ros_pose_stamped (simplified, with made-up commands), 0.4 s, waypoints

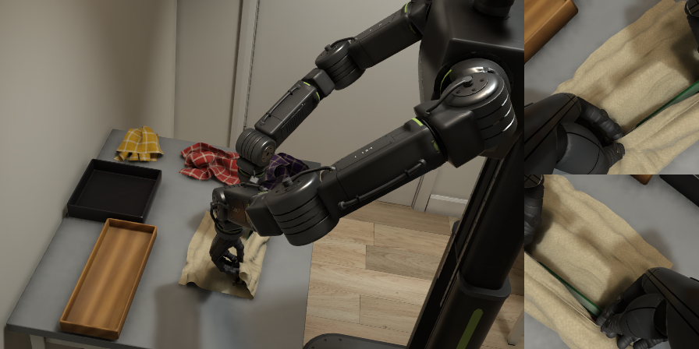R 406 -32 49, -58 14 -80, 80 -6 -59, 0, tips 12 43 104, 18 44 106, 5 41 104, -11 38 102, -23 40 92. L 418 99 49, -60 -6 -80, -80 5 60, 0, tips 16 -41 101, 22 -50 105, 4 -44 103, -11 -43 102, -23 -44 92. Base. Camera 336 1093 1111, 5 -78 -63, -98 -15 11
right_pose: {position: {x: 0.4059, y: -0.0323, z: 0.0489}, orientation: {x: -0.706, y: -0.635, z: 0.178, w: 0.259}}
right_gripper: {position: 0.0000}
right_thumb: {thumb_x: 0.0116, thumb_y: 0.0426, thumb_z: 0.1036}
right_index: {index_x: 0.0183, index_y: 0.0442, index_z: 0.1061}
right_middle: {middle_x: 0.0046, middle_y: 0.0408, middle_z: 0.1043}
right_ring: {ring_x: -0.0106, ring_y: 0.0379, ring_z: 0.1023}
right_little: {little_x: -0.0228, little_y: 0.0399, little_z: 0.0922}
left_pose: {position: {x: 0.4177, y: 0.0993, z: 0.0488}, orientation: {x: 0.661, y: -0.681, z: -0.196, w: 0.249}}
left_gripper: {position: 0.0000}
left_thumb: {thumb_x: 0.0159, thumb_y: -0.0410, thumb_z: 0.1008}
left_index: {index_x: 0.0217, index_y: -0.0500, index_z: 0.1054}
left_middle: {middle_x: 0.0042, middle_y: -0.0436, middle_z: 0.1032}
left_ring: {ring_x: -0.0106, ring_y: -0.0432, ring_z: 0.1019}
left_little: {little_x: -0.0230, little_y: -0.0443, little_z: 0.0915}
base: {forward: 0.0000, left: 0.0000, turn_left: 0.000}

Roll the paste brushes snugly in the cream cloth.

right_pose: {position: {x: 0.4150, y: -0.0330, z: 0.0411}, orientation: {x: -0.699, y: -0.626, z: 0.199, w: 0.282}}
right_thumb: {thumb_x: 0.0170, thumb_y: 0.0712, thumb_z: 0.0877}
right_index: {index_x: 0.0161, index_y: 0.0251, index_z: 0.0975}
right_middle: {middle_x: 0.0039, middle_y: 0.0347, middle_z: 0.1010}
right_ring: {ring_x: -0.0106, ring_y: 0.0380, ring_z: 0.1024}
right_little: {little_x: -0.0227, little_y: 0.0399, little_z: 0.0922}
left_pose: {position: {x: 0.4259, y: 0.0989, z: 0.0402}, orientation: {x: 0.654, y: -0.672, z: -0.220, w: 0.270}}
left_thumb: {thumb_x: 0.0166, thumb_y: -0.0584, thumb_z: 0.0909}
left_index: {index_x: 0.0171, index_y: -0.0333, index_z: 0.0982}
left_middle: {middle_x: 0.0043, middle_y: -0.0395, middle_z: 0.1011}
left_ring: {ring_x: -0.0106, ring_y: -0.0437, ring_z: 0.1019}
left_little: {little_x: -0.0231, little_y: -0.0451, little_z: 0.0916}
base: {forward: 0.0000, left: 0.0001, turn_left: 0.000}
